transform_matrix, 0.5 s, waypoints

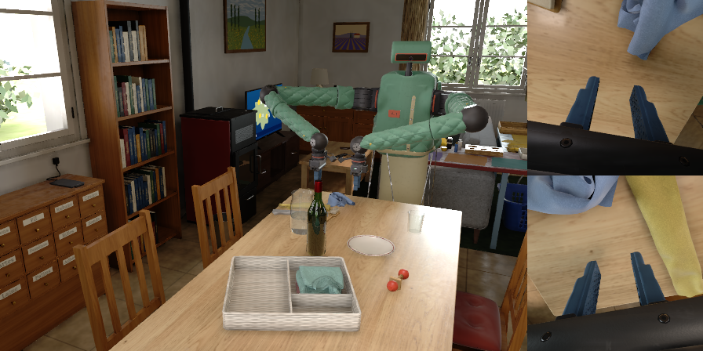R 612 -330 118, 0 0 -100, 100 0 0, 35. L 608 -130 117, 0 0 -100, -100 0 0, 35. Base. Camera 2655 321 811, -87 -40 -30, -42 91 0
right matrix: 0.001 1.000 0.000 0.612 1.000 -0.001 0.002 -0.330 0.002 0.000 -1.000 0.118; gripper: 0.035
left matrix: -0.003 -1.000 -0.003 0.608 -1.000 0.003 -0.001 -0.130 0.001 0.003 -1.000 0.117; gripper: 0.035
base: 0.000 0.000 0.000

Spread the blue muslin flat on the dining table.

right matrix: 0.104 0.994 0.017 0.552 0.995 -0.104 -0.003 -0.308 -0.002 0.017 -1.000 0.108
left matrix: -0.081 -0.997 0.010 0.590 -0.997 0.081 -0.004 -0.127 0.003 -0.010 -1.000 0.094
